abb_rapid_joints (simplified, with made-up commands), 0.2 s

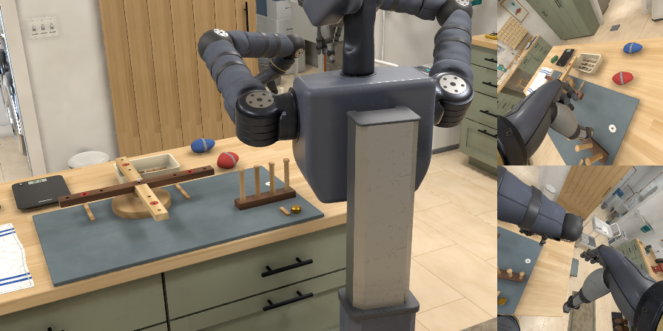R joints 120 27 -80 108 -94 98 -100, 466 -44 1353, 0 0 -100, 100 0 0, 96, tips 15 -12 123, 21 106 124, 4 106 125, -13 107 122, -28 104 102. L joints 110 13 -112 77 85 -102 129, 604 127 1171, 0 0 -100, -31 -95 0, 41, tips 15 -4 125, 16 -76 109, 6 -44 75, -10 -40 66, -22 -39 60. Torso joints 814. Base. Camera -1292 456 1771, 91 -13 -38, -16 -99 -5
T_ROB_R: MoveAbsJ [120.1,27.3,-80.0,108.2,-93.7,98.4,-100.0], v10, fine, tool0;
T_ROB_R: g_MoveTo 96.0;
T_ROB_R: Set_thumb [14.9,-12.0,123.1];
T_ROB_R: Set_index [21.1,105.6,124.2];
T_ROB_R: Set_middle [3.9,106.3,125.3];
T_ROB_R: Set_ring [-12.5,106.7,121.6];
T_ROB_R: Set_little [-28.2,104.4,102.2];
T_ROB_L: MoveAbsJ [110.0,12.9,-111.9,76.9,85.0,-102.5,129.4], v10, fine, tool0;
T_ROB_L: g_MoveTo 40.9;
T_ROB_L: Set_thumb [15.2,-4.2,124.9];
T_ROB_L: Set_index [16.4,-76.5,108.8];
T_ROB_L: Set_middle [6.1,-43.7,74.6];
T_ROB_L: Set_ring [-9.8,-40.0,66.1];
T_ROB_L: Set_little [-21.6,-38.7,60.1];
Set_torso [814.1];
Set_base [0.0,0.0,0.0];

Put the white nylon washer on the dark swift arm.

T_ROB_R: MoveAbsJ [120.2,27.3,-80.0,108.1,-93.6,98.4,-100.0], v10, fine, tool0;
T_ROB_L: MoveAbsJ [106.5,12.8,-113.6,78.7,83.0,-99.6,132.6], v300, fine, tool0;
T_ROB_L: g_MoveTo 35.7;
T_ROB_L: Set_thumb [15.8,-11.2,114.9];
T_ROB_L: Set_index [16.5,-74.9,107.5];
T_ROB_L: Set_middle [6.0,-43.5,74.7];
T_ROB_L: Set_ring [-10.2,-39.7,66.3];
T_ROB_L: Set_little [-21.2,-38.8,60.2];
